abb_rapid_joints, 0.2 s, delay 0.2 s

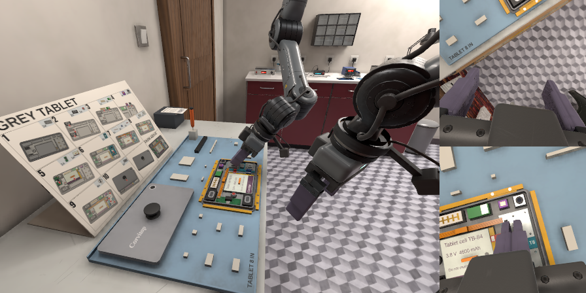R joints 10 16 -100 76 56 -60 62, 249 -59 41, 55 -12 -83, -22 -98 0, 4. L joints -57 20 -3 122 -24 -46 -12, 109 214 138, 18 -21 -96, -77 -64 0, 94. Torso joints 727. Base. Camera 254 511 395, 7 -88 -47, -100 -8 -1
T_ROB_R: MoveAbsJ [9.8,15.9,-99.8,76.3,56.3,-60.0,61.7], vmax, fine, tool0;
T_ROB_R: g_MoveTo 4.3;
T_ROB_L: MoveAbsJ [-57.2,19.5,-3.1,121.8,-23.6,-46.2,-11.7], vmax, fine, tool0;
T_ROB_L: g_MoveTo 93.5;
Set_torso [727.0];
Set_base [0.0,0.0,0.0];

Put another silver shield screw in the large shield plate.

T_ROB_R: MoveAbsJ [9.5,15.7,-99.4,75.6,55.6,-59.5,62.2], vmax, fine, tool0;
T_ROB_R: g_MoveTo 5.0;
Set_base [0.1,0.0,0.0];
